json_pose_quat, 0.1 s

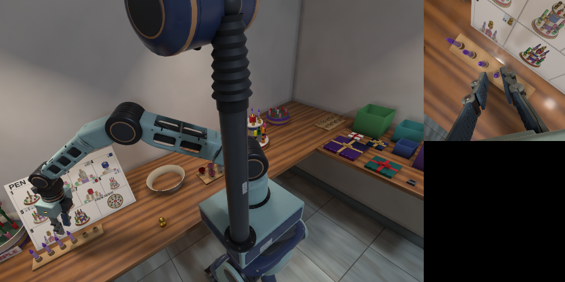R 441 594 120, 21 23 -95, 77 -64 1, 26. Base. Camera -355 355 773, 72 -44 -53, -57 -81 -11
{"arm": {"position": [0.441, 0.594, 0.120], "rotation": [0.062, -0.894, -0.418, -0.145], "gripper": 0.026}, "base": [0.000, 0.000, 0.000]}

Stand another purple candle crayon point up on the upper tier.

{"arm": {"position": [0.443, 0.594, 0.110]}}
